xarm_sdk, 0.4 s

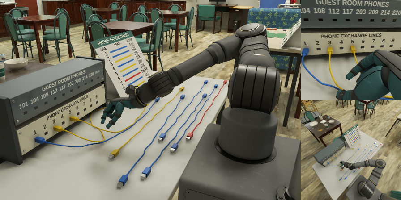R 474 3 914, 34 57 -75, 86 -51 0, 13, tips 13 21 104, 13 58 106, 5 36 62. Base. Camera 39 632 1312, 38 -84 -39, -91 -41 0
arm.set_servo_cartesian([474.0, 2.5, 913.6, 179.9, -41.6, 59.1])
arm.set_gripper_position(140)
arm.move_thumb(12.8, 21.3, 104.3)
arm.move_index(12.8, 58.0, 105.7)
arm.move_middle(5.5, 36.4, 62.1)
base.move(0.0, 0.0, 0.0)

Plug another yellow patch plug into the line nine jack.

arm.set_servo_cartesian([432.3, -24.8, 885.7, 180.0, -41.9, 77.4])
arm.set_gripper_position(142)
arm.move_thumb(12.5, 21.9, 104.3)
arm.move_index(12.7, 57.9, 105.7)
arm.move_middle(5.4, 36.8, 61.5)
base.move(-0.1, 0.0, 0.0)
